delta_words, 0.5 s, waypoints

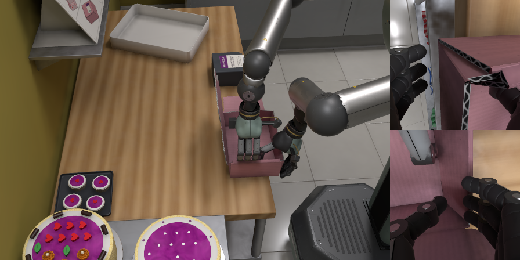R 141 1078 923, -1 99 -14, 3 -14 -99, 17, tips 0 -18 145, 23 17 146, 0 17 146, -23 17 147. L 230 1171 944, -38 91 -14, -92 -38 3, 66, tips 0 43 145, 23 -41 147, 0 -41 147, -23 -41 146. Base. Camera 1992, -1 73 69, 100 2 0

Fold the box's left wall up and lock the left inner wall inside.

R down 7 tipaway 0 open 2t500499500i500501500m500502500r500501500 L right 1 down 1 near 1 tipright 1 close 3t500497500i500499500m500499500r500501500 B500500500
